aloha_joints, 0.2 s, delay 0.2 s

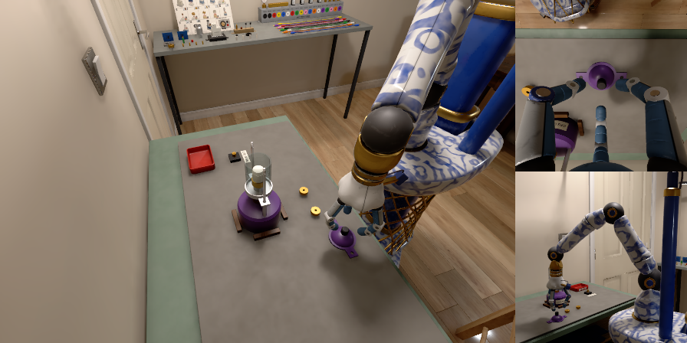R joints -16 24 7 108 -4 48 -22, 468 162 83, 1 0 -100, 69 73 1, 51, tips 0 -34 147, 28 16 147, -29 16 147. Torso joints 529. Base. Camera 804 342 567, -35 -62 -70, -86 51 -2
[-0.284, 0.421, 0.115, 1.880, -0.065, 0.833, -0.382, 0.36, 0.000, -0.034, 0.147, 0.028, 0.016, 0.147, -0.029, 0.016, 0.147, 0.529, 0.000, 0.000, 0.000]

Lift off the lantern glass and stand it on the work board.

[-0.215, 0.284, 0.113, 1.790, -0.036, 1.060, -0.472, 0.54, 0.000, -0.046, 0.147, 0.040, 0.023, 0.147, -0.040, 0.023, 0.146, 0.529, 0.000, 0.000, 0.000]
